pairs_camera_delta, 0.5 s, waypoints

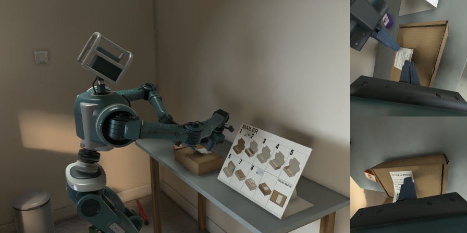R 179 168 1916, -25 81 53, 47 58 -66, 0. L 97 161 1911, 69 67 28, -64 74 -18, 0. Base. Camera 811, -3 -96 -29

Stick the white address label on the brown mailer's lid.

R: position x=-1 y=+18 z=+8 rotation rx=+0.1 ry=+0.0 rz=+0.0 grip=+1 | L: position x=-2 y=+19 z=+5 rotation rx=+0.5 ry=+0.0 rz=+0.1 grip=-1 | base forward=+0 left=+0 turn_left=+0.0
